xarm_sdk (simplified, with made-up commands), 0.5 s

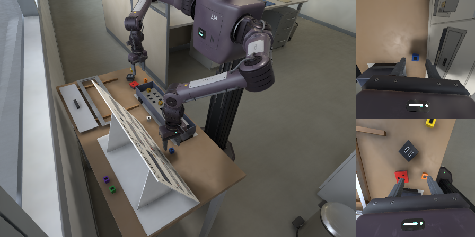R 348 -333 93, 0 -1 -100, -97 -24 0, 62. L 471 246 55, 0 0 -100, 99 -11 0, 54. Base. Camera 841 774 830, -43 -58 -69, -83 55 6
right.set_servo_cartesian([347.7, -332.7, 92.8, 179.9, -0.4, -76.3])
right.set_gripper_position(480)
left.set_servo_cartesian([470.8, 245.6, 55.4, 179.9, 0.1, 83.5])
left.set_gripper_position(416)
base.move(0.0, 0.0, 0.0)

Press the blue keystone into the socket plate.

right.set_servo_cartesian([347.6, -332.5, 92.9, 179.9, -0.4, -76.3])
left.set_servo_cartesian([470.4, 244.7, 49.3, 179.9, 0.1, 83.5])
left.set_gripper_position(292)
base.move(0.1, 0.0, 0.0)
